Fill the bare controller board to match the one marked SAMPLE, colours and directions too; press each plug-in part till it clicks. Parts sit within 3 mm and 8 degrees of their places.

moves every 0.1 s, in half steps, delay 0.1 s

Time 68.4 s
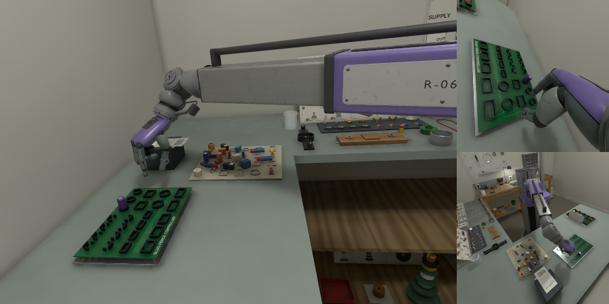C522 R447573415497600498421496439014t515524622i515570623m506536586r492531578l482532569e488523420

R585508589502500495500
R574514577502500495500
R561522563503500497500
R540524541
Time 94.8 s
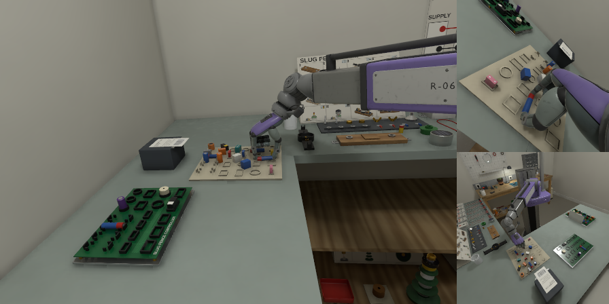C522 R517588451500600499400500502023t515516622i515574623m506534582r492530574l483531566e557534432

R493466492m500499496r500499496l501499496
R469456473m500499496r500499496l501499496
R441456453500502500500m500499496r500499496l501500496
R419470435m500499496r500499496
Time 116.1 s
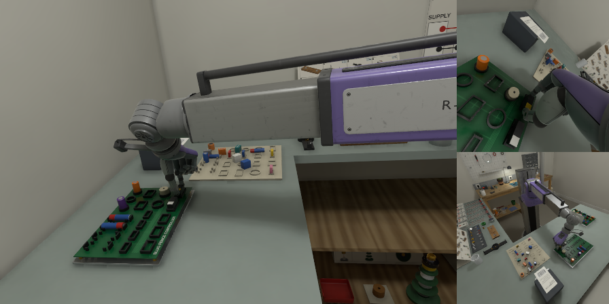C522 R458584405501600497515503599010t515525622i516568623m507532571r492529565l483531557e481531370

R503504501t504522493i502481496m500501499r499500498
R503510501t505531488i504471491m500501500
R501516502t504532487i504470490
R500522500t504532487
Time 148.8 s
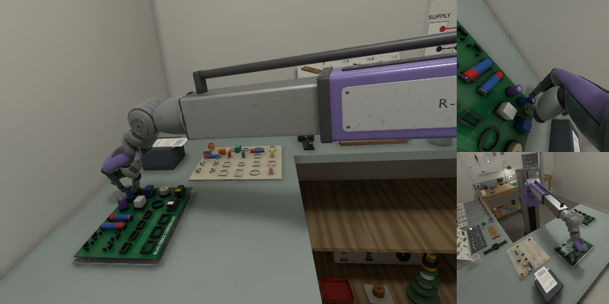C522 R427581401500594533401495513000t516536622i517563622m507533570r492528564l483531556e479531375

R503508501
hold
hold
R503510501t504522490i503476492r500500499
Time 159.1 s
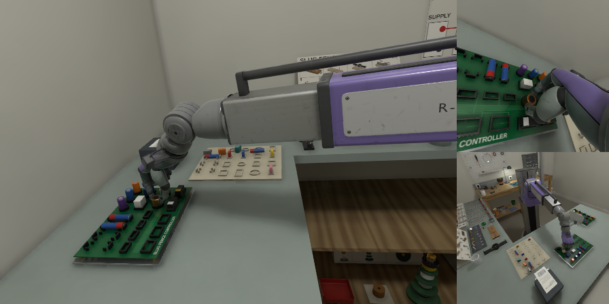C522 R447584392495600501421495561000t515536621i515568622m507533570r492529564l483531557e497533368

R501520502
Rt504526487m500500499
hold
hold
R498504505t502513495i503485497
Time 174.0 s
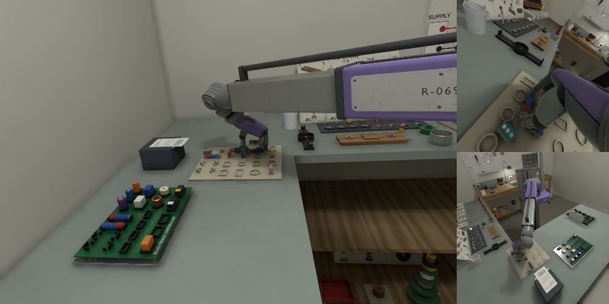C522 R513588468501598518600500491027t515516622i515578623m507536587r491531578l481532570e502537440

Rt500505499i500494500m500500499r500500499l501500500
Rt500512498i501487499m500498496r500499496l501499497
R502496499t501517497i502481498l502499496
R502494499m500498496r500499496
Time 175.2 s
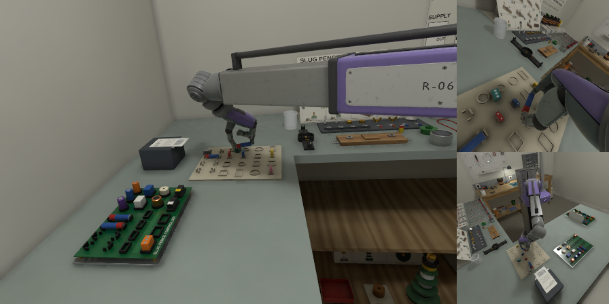C522 R499577451495598517595500531022t515516622i515575623m507532575r492528568l483530558e495526412

R440498426501432502500
R442498427501432502500m500501498r500500497l501500499
R443498431501434502500
R447500436500434500500m500501498r500500497
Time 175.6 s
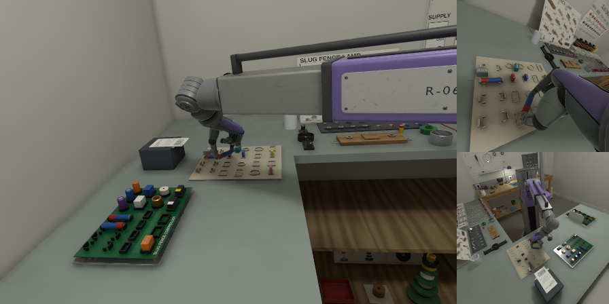C522 R485577435488598512568499573022t515516622i515575623m507532572r492528565l483531557e497526391

R448500438498434501500
R447498436499434503500
R448498438499434503500
R449498440499434503500
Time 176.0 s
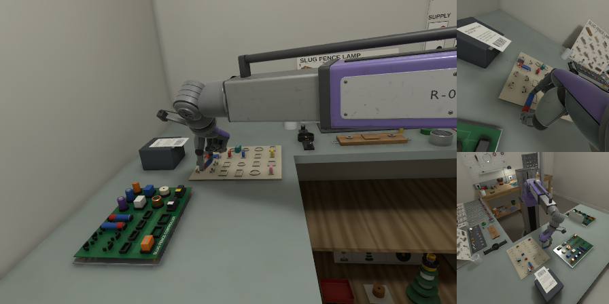C522 R473577421484599505525499597022t515516622i515575623m507533570r492528564l483531556e500526378

R449498440499434503500
R449498440499434503500
R446500439499434503500
R445500437499432503500
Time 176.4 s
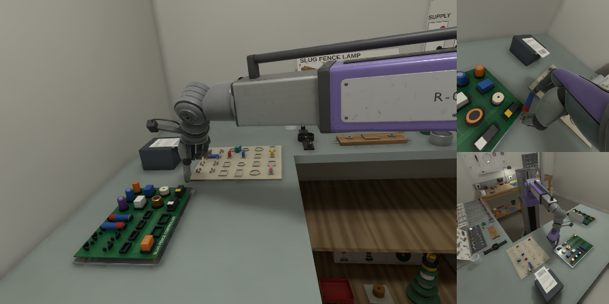C522 R461577407484599496476500597022t515516622i515575623m507533570r492528564l483531556e502526372

R443498435499432503500
R443498435498434501500
R440498432498434501500
R436500429499434503500
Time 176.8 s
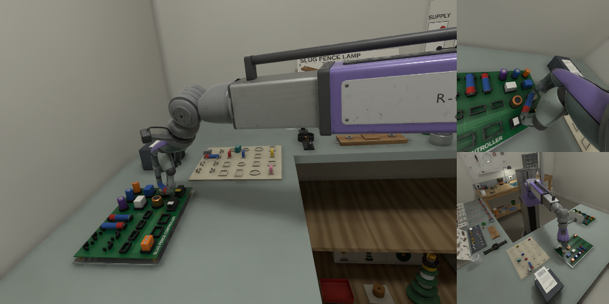C522 R448577392488599489432500573022t515516622i515575623m507533570r492528564l483531556e498526370

R432502422497434503500
R429504419496434501500
R433506424498442501500
R440510432498454501500
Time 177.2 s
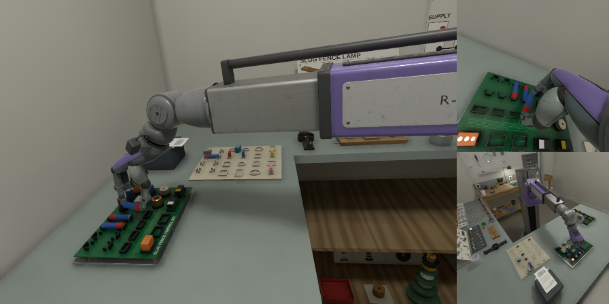C522 R433578375495599485406500533022t515516622i515575623m507533570r492528564l483531556e485527368

R458516453496470501500t500520496
R478520474496484501500
R493512492
R500502500498498501500
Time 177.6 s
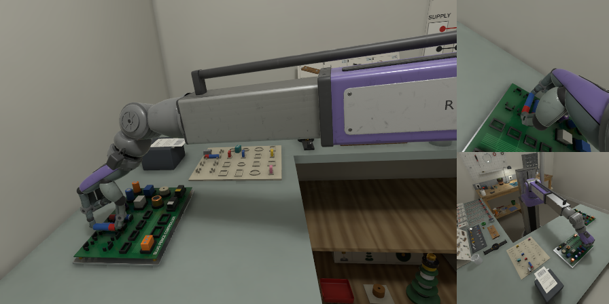C522 R426582366498599484401500514022t514516622i515575623m507533570r492528564l483531556e479531366

hold
hold
hold
hold
hold
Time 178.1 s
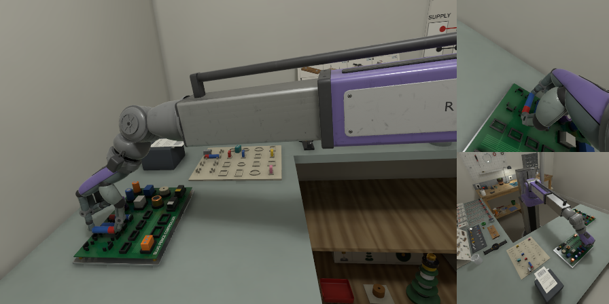C522 R425582366498599483401500513022t514516622i515575623m507533570r492528564l483531556e478531367

R503496503t502520496
hold
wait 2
R498502501499502496500
R496506501499504492500
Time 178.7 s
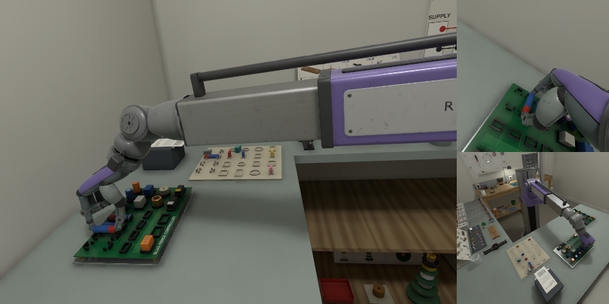C522 R426582366498599483401500514022t514516622i515575623m507533570r492528564l483531556e478531367

R498506501500504494500
R500504500
R502502499
R501502502t503520496
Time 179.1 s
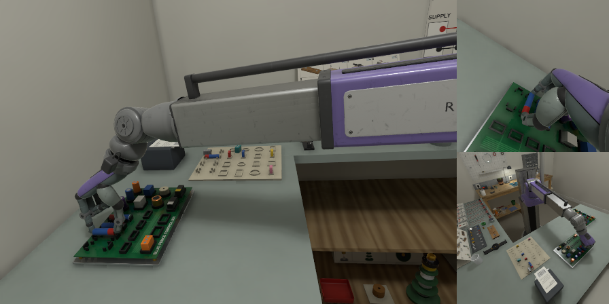C522 R425583366501598483401504516022t514516622i515575623m507533570r492528564l483531556e476531367

R501502502
hold
hold
R504500501t501510498i501491499r500500499
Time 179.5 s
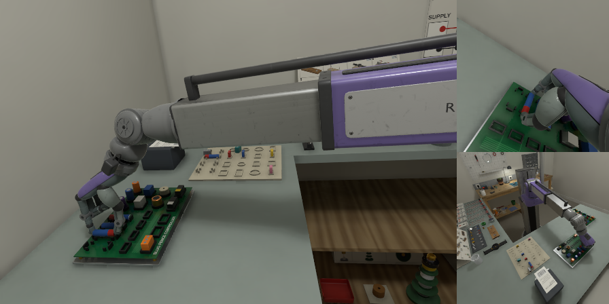C522 R425584367501598483401504516022t515516622i515574623m507533570r492528564l483531556e476532367

R506500500t499500500i501500500r500500499l499500500
Rt500499500i500501500r499500500l499500500
Rt500499500r499500500l501500500
Rt500499500r501500500l501500500
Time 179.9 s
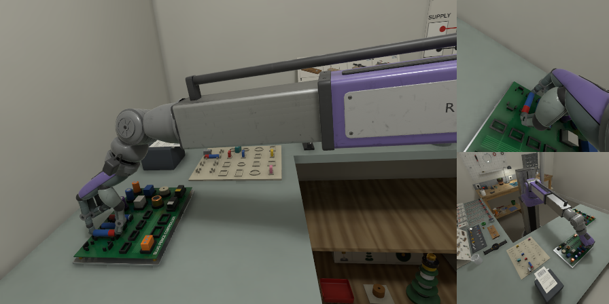C522 R425584366501598483401504516025t515515622i515577623m507533570r492528564l482531556e477532367

Rt500499500i500501500r501500500
Rt500495500i500504500m500500501l500500501
R504496501t500494500i500510500m500501508r499501506l500499505
R503480501t500496500i500510499m500502509l500500508
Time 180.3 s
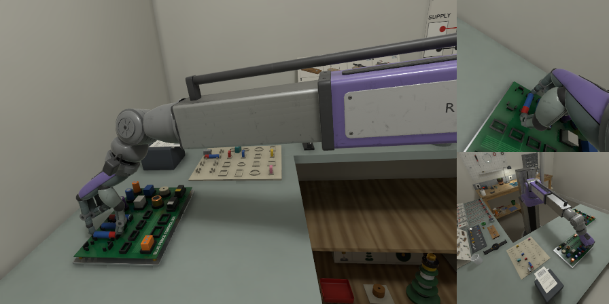C522 R425584366501598483401504516029t515512622i515580623m507533571r493528565l483531556e477532366

R503460503t500499500i500505500m499502509r499503507l500500508
R507436513t500501500i500499500m499502508r500502507l499502508
R515422529t500503500m499502508r500502507l499502508
R529440564503500501500t500506500i500495501r500501504
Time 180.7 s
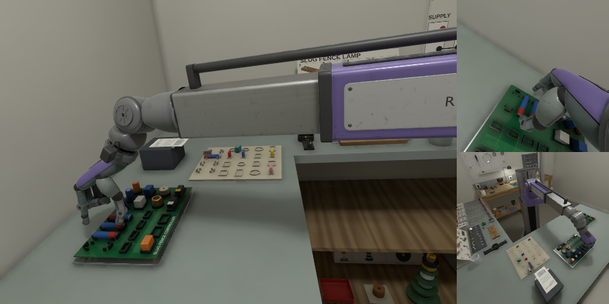C522 R426574368501599483401504516035t515510622i515586623m506535583r492531575l482531566e478521369

R543472595t500509500i500492500m500501503
R550492610504500501500t500508500i500490500
R551496611t500506500i500491500
R551498613506500500500t500504500i500496500
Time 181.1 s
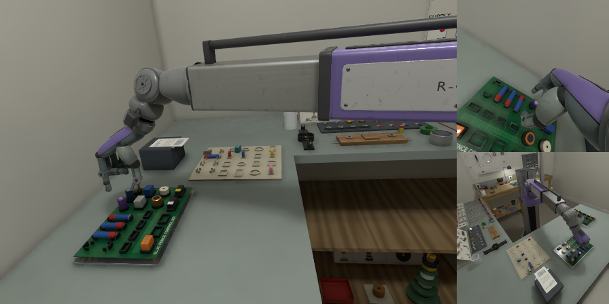C522 R435568388500599485401503516022t515519622i515576623m506536587r492532578l482532570e487518387

R549498614506498500500t500494500i500499500
R551498613508498499500t500500499i500494499m500500499r500499498l501500500
R551498611508500499500t500500499i499499500m501500500r500499500l500500501
R551498611506500500500t500505500i499500500m500500501
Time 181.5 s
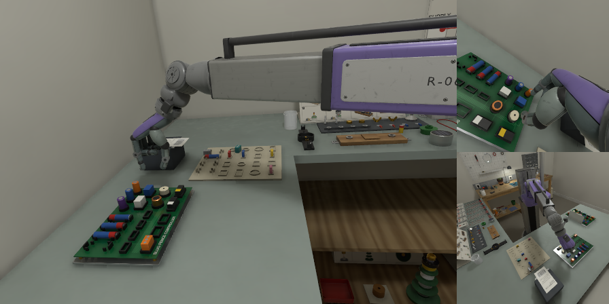C522 R445568413501599490401502515020t515518622i516571623m506536586r492531578l482532570e495518406

R551498613506500500500t500502500i500501500m500500501
R551498611507500502500t500510498i501491499m500499498r500500497l501500498
R551498611509500501500t500502500i500500501m500500499r500500499l501501500
R548498610508500499500t500505500i500497500m500500499
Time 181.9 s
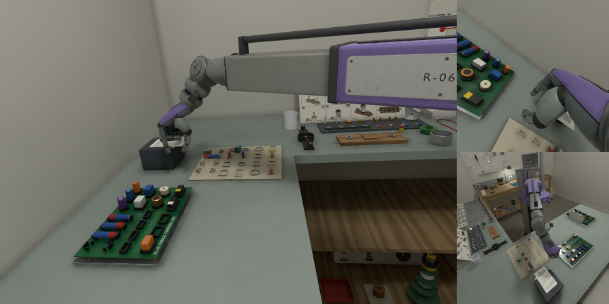C522 R456568438500600494401501515011t515525621i516567622m506536586r492531577l482532569e504518426

R549498612506500500500t500497501i500505500m500501501r500500501
R550498610504500501500i500503500l500500501
R548504604506500500500
R537528580
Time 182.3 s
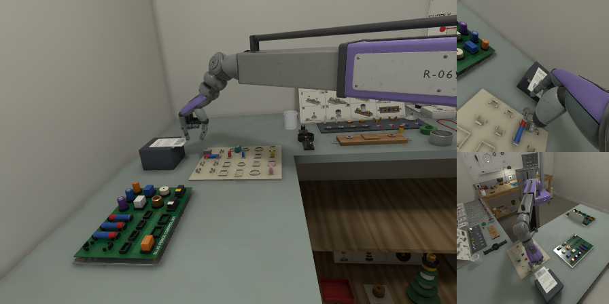C522 R467568462500600498401500514015t515524622i515571623m507537587r492531578l482532570e512519446

R525550553
R511552524
R504536505
R502518499
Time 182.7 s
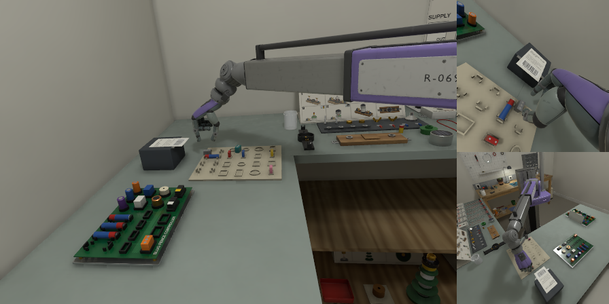C522 R471578472500600499401500514016t515523622i515572623m507537587r492531578l482532570e514527452

R502504499
hold
hold
hold
hold
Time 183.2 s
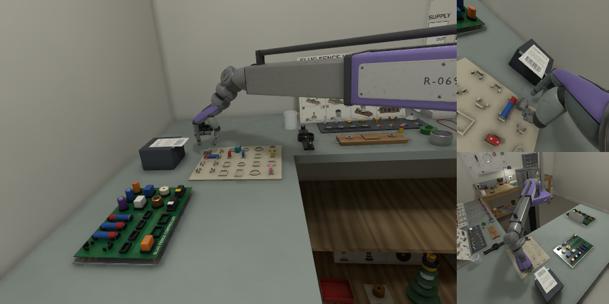C522 R471580472500600500401500515016t515523622i515572623m507537587r492531578l482532570e514528452

R501496497
R501496496
hold
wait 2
R500510500
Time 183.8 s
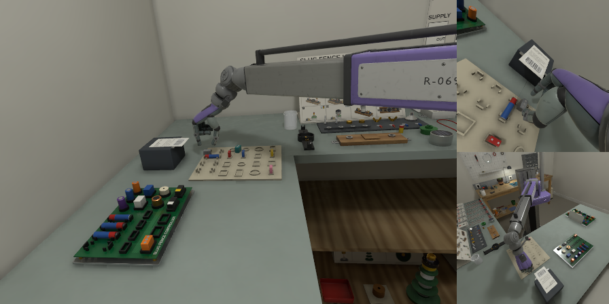C522 R471580472500600500401500515016t515523622i515572623m507537587r492531578l482532570e514528452

R499522498
R499526498
R501524497t500502500i500499500
R502516499t500505500i500495500
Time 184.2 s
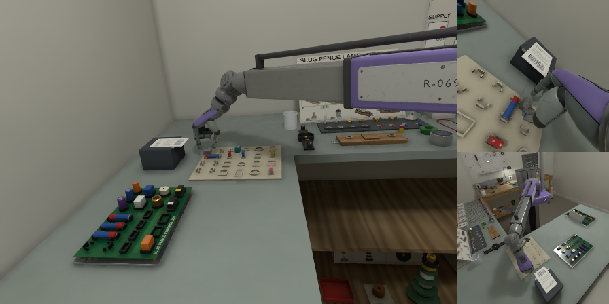C522 R470585472500600500401500515016t515523622i515572623m507537587r492531578l482532570e514533452

R502508499t500505500
R502504499t500504500i500495500
R502502499t500504500i500494499
Rt500499500i500497500
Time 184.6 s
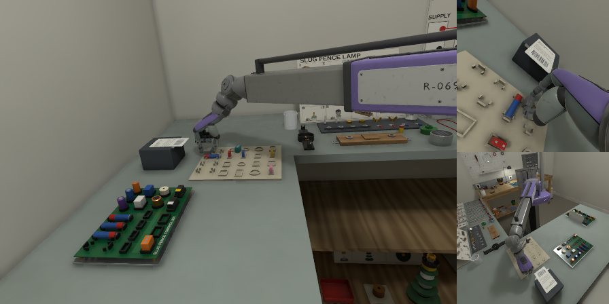C522 R471587472500600500401500515009t515528622i515567623m507537587r492531578l482532570e514534452

Rt500505498i501494499m500499499r500500499l501500500
Rt501512496i502488498m500498496r500499496l501499497
Rt502517494i503483496l502499496
Rm500498496r500499496
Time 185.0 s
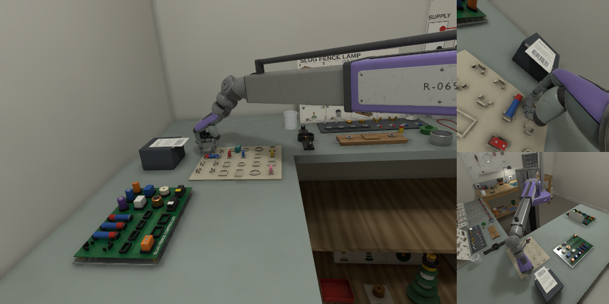C522 R471587472500600500401500515006t515529621i516565623m507535584r492530576l482531568e514534452

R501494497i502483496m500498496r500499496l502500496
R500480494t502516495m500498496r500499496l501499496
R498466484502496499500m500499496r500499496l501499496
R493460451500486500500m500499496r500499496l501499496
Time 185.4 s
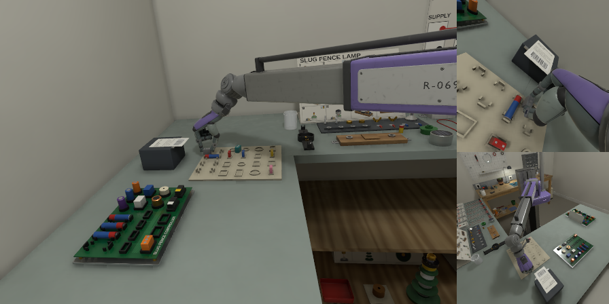C522 R470583471500600500401500513004t515529621i515565623m507533579r492529572l484530563e514531450

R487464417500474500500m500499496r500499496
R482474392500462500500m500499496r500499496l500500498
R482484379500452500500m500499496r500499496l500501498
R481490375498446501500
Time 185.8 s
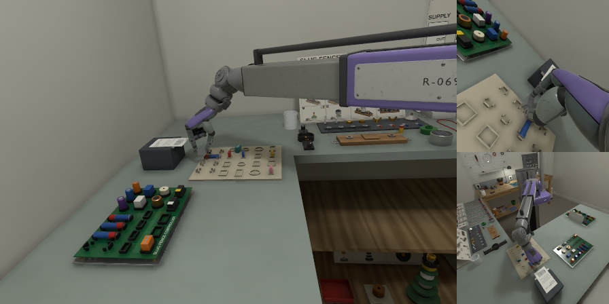C522 R467578449500600501401500487004t515529621i515565623m507532574r492528567l483530559e510526437

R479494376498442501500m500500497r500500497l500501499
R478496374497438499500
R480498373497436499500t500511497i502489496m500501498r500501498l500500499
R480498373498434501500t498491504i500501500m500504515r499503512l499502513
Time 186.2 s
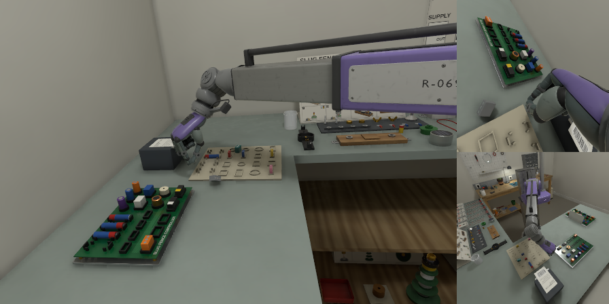C522 R462577422500600501416501445000t517541618i517552620m507532571r492528565l483531557e502526423

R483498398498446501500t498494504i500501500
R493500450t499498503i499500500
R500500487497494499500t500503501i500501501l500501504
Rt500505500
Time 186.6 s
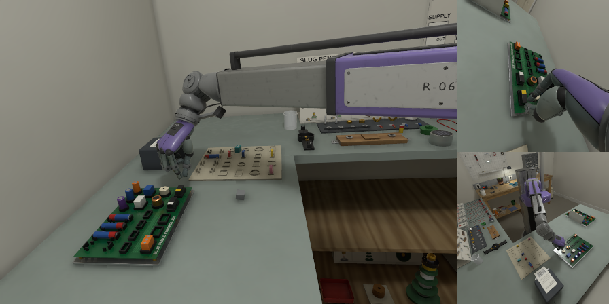C522 R460578409500600501432500427000t515537622i517553620m507536586r491531578l482532570e496526416

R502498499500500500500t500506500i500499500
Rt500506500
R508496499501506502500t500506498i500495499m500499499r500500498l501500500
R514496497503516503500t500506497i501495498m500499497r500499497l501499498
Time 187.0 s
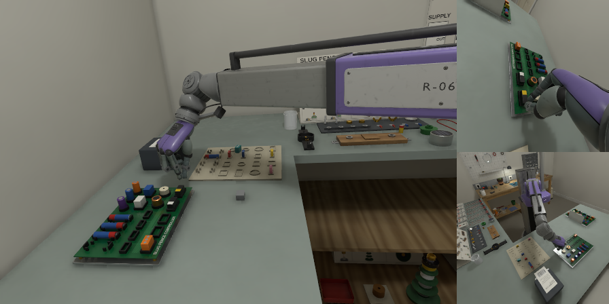C522 R460578409500600501430500428000t515539623i517552620m507537587r491531578l482532570e497526415

R523496494506530504500t500503498i500499500
R531496491509544507500t500494499i499509502m500499499r500500499l501500500
R535498490512556509500t500486500i498518503m500500501r500501501l500501502
R536500489513562508500t500485500i498518503
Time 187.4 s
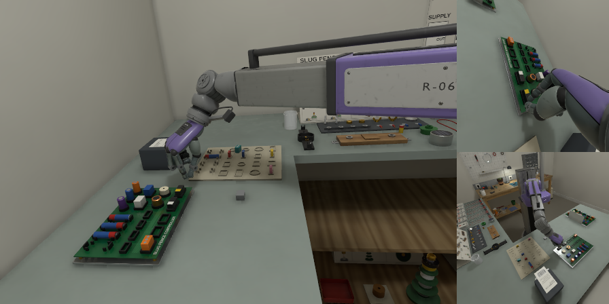C522 R465577408497600507412500453000t515534622i516560622m507536586r492531577l482532569e510526405

R535500490517564507500l500501502
R533500490518566504500
R530500489518568502500l500500501
R528500490517566500500
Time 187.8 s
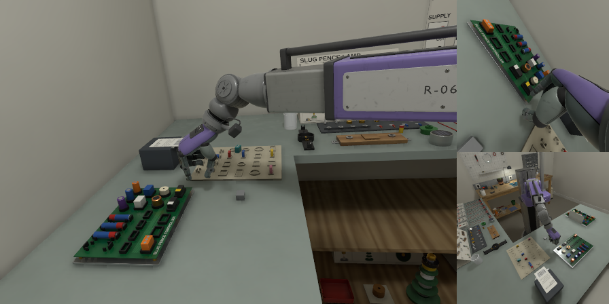C522 R472578406501598520400501500015t515524622i515571623m506537587r492532578l482532570e521526385

R526502489518566498500
R524502491518566496500
R523502492517566494500
R523502494518566491500
